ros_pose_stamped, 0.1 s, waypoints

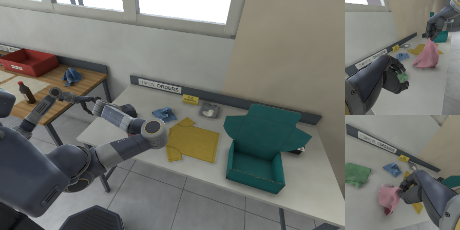R 516 -147 230, 22 3 -97, 90 -39 19, 0, tips 15 42 122, 21 55 124, 4 54 125, -12 51 122, -27 53 109. L 533 107 185, -7 -56 -82, -73 59 -34, 31, tips 15 -24 124, 21 -70 125, 4 -69 125, -13 -70 122, -28 -72 109. Base. Camera -116 -610 923, 71 23 -66, 33 -94 4
right_pose: {position: {x: 0.5163, y: -0.1470, z: 0.2299}, orientation: {x: 0.828, y: 0.549, z: 0.102, w: 0.048}}
right_gripper: {position: 0.0000}
right_thumb: {thumb_x: 0.0150, thumb_y: 0.0424, thumb_z: 0.1224}
right_index: {index_x: 0.0211, index_y: 0.0548, index_z: 0.1244}
right_middle: {middle_x: 0.0042, middle_y: 0.0537, middle_z: 0.1245}
right_ring: {ring_x: -0.0122, ring_y: 0.0506, ring_z: 0.1221}
right_little: {little_x: -0.0274, little_y: 0.0526, little_z: 0.1092}
left_pose: {position: {x: 0.5334, y: 0.1069, z: 0.1848}, orientation: {x: 0.373, y: -0.879, z: 0.258, w: 0.147}}
left_gripper: {position: 0.0305}
left_thumb: {thumb_x: 0.0149, thumb_y: -0.0239, thumb_z: 0.1242}
left_index: {index_x: 0.0213, index_y: -0.0695, index_z: 0.1252}
left_middle: {middle_x: 0.0038, middle_y: -0.0693, middle_z: 0.1253}
left_ring: {ring_x: -0.0129, ring_y: -0.0696, ring_z: 0.1219}
left_little: {little_x: -0.0278, little_y: -0.0717, little_z: 0.1090}
base: {forward: 0.0000, left: 0.0000, turn_left: 0.000}

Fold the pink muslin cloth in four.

right_pose: {position: {x: 0.5225, y: -0.1412, z: 0.2585}, orientation: {x: 0.791, y: 0.599, z: 0.123, w: 0.037}}
right_gripper: {position: 0.0001}
right_thumb: {thumb_x: 0.0153, thumb_y: 0.0450, thumb_z: 0.1216}
right_index: {index_x: 0.0209, index_y: 0.0521, index_z: 0.1235}
right_middle: {middle_x: 0.0042, middle_y: 0.0544, middle_z: 0.1245}
right_ring: {ring_x: -0.0122, ring_y: 0.0515, ring_z: 0.1221}
right_little: {little_x: -0.0273, little_y: 0.0534, little_z: 0.1092}
left_pose: {position: {x: 0.5323, y: 0.1108, z: 0.1894}, orientation: {x: 0.402, y: -0.852, z: 0.284, w: 0.177}}
left_gripper: {position: 0.0301}
left_thumb: {thumb_x: 0.0148, thumb_y: -0.0240, thumb_z: 0.1242}
left_index: {index_x: 0.0203, index_y: -0.0687, index_z: 0.1261}
left_middle: {middle_x: 0.0037, middle_y: -0.0700, middle_z: 0.1257}
left_little: {little_x: -0.0277, little_y: -0.0718, little_z: 0.1089}
base: {forward: 0.0002, left: 0.0002, turn_left: 0.000}
